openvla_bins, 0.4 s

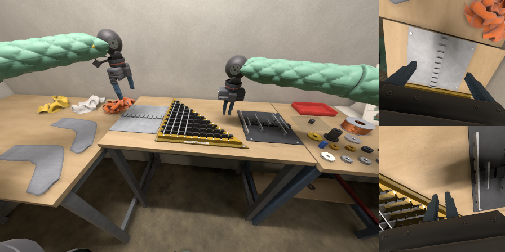R 188 -71 632, 0 78 63, 99 7 -8, 15. L -318 -176 639, 0 78 63, 10 -63 77, 110. Base. Head 6 39. Camera 414, 0 -78 -63

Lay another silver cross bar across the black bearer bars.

188 140 136 128 128 128 35 128 128 128 128 128 128 255 128 128 128 128 128
